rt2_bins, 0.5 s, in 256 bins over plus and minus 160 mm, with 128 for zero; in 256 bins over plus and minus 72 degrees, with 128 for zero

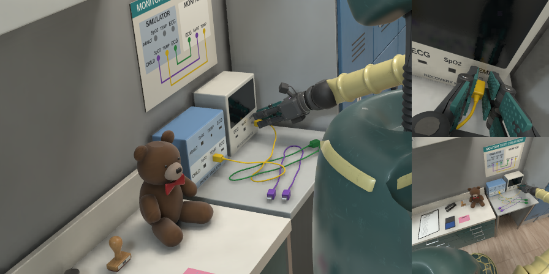R 1042 -364 71, 76 49 -42, 54 -84 0, 18. Base. Camera -629 703 905, 81 -42 -41, -49 -86 -10

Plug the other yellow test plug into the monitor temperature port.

0 137 133 128 128 128 128 255 128 128 128
